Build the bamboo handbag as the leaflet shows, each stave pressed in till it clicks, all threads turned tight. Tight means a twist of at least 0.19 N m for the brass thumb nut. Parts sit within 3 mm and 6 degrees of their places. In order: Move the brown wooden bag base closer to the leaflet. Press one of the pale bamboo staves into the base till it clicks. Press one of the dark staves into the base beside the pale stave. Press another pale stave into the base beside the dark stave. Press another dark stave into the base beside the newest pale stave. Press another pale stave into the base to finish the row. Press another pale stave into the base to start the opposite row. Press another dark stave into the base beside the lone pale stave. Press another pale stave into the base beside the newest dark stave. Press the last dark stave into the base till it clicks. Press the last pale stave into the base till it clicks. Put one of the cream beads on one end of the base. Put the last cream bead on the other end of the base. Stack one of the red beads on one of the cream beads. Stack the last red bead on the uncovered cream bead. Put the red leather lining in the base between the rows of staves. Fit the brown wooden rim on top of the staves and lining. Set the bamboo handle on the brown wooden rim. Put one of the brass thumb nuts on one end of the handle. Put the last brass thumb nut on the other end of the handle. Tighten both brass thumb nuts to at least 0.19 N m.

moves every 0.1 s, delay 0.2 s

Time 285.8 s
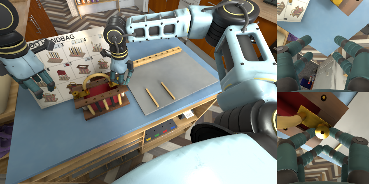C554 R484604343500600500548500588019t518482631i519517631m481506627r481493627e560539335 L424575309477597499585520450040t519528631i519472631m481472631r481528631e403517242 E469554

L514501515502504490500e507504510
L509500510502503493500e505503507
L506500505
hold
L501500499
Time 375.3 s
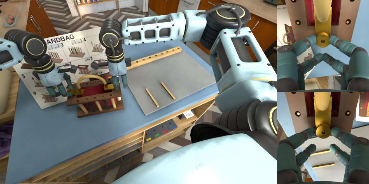C554 R481604340500600499477500597026t518479631i519522631m481521631r481478631e557542336 L425605326500600500521500402017t519516629i519483631m481495626r481505626e403537253 E469554

R500498498 L500498498t500492497i500513495m500508496r500492496
L500497498t500501500i500499500m500499500r500501500
R500497499501500500500i500502500 Lt500503500i500497500m500497500r500503500
R500497499 L500496499t500505500i500496500m500496500r500504500
R500490499r500499500 L501490499t499511501i500491500m500485503r500515503
R501481498 L501481498t499509501m500483504r500517504
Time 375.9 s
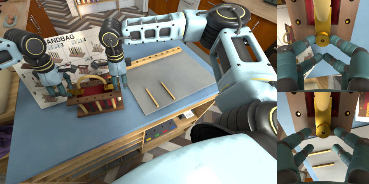C554 R481604340500600500477500597040t518472631i519528631m481528631r481473631e557542336 L425604326500600500521500402023t519519630i519480631m481492627r481508627e403537253 E469554

R502467497 L501468496t499505501i500495500m500485503r500515503
R505456494 L501457492m500490502r500509502
R513447485 L503447480r500505501e496475485
R521444476 L506444468e491471476
R528449468 L508449457r500502500
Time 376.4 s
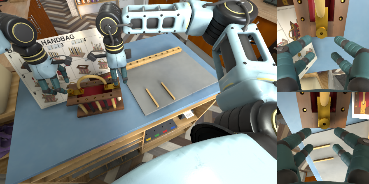C554 R482592339499600500477500597040t518472631i519528631m481528631r481472631e559539335 L426592325500600500521500402040t518528631i519472631m481474630r481525631e403533252 E469554

R531458466 L509458454
R526472472 L507471462m500499500
R518482481 L505482474
R509491490 L503491487
L501497494
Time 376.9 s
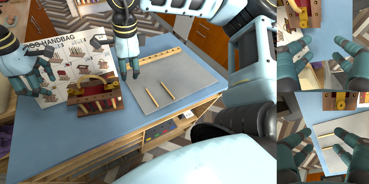C554 R493574327499600501477499597040t518472631i519528631m481528631r481472631e568532332 L429574309500600501521501402040t518528631i519472631m481472631r481528631e397523240 E469554

hold
hold
hold
hold
hold
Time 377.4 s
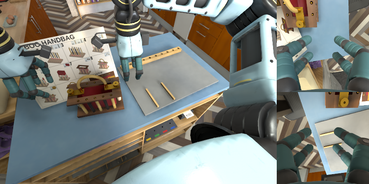C554 R495572326499600500477500597040t518472631i519528631m481528631r481472631e570532331 L429572307500600500521500402040t518528631i519472631m481472631r481528631e397522237 E469554

hold
hold
hold
hold
hold
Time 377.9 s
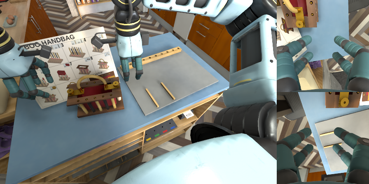C554 R495572326500600500477500597040t518472631i519528631m481528631r481472631e570532331 L429572307500600500521500402040t518528631i519472631m481472631r481528631e397522237 E469554

hold
hold
hold
hold
hold
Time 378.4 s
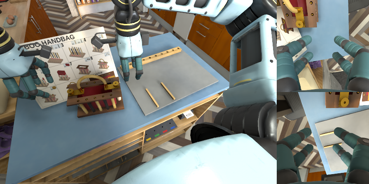C554 R495572326500600500477500597040t518472631i519528631m481528631r481472631e570532331 L429572307500600500521500402040t518528631i519472631m481472631r481528631e397522237 E469554

done
